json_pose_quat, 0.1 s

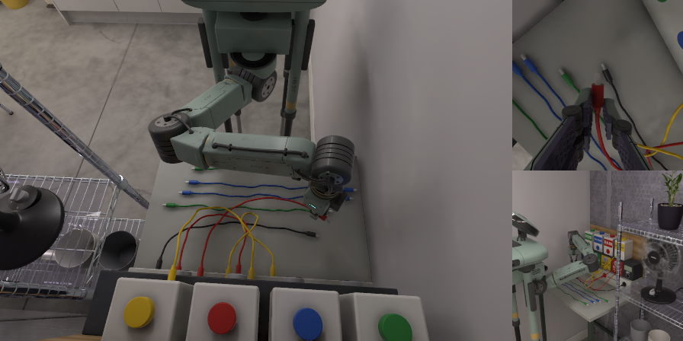R 640 185 139, 4 7 -100, 81 -58 -1, 12. Base. Camera 865 54 802, -45 -4 -89, -6 100 -2
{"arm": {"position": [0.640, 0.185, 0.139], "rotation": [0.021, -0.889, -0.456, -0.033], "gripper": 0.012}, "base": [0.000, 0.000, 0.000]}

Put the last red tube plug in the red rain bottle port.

{"arm": {"position": [0.652, 0.155, 0.191], "rotation": [0.014, -0.929, -0.369, -0.032], "gripper": 0.000}}
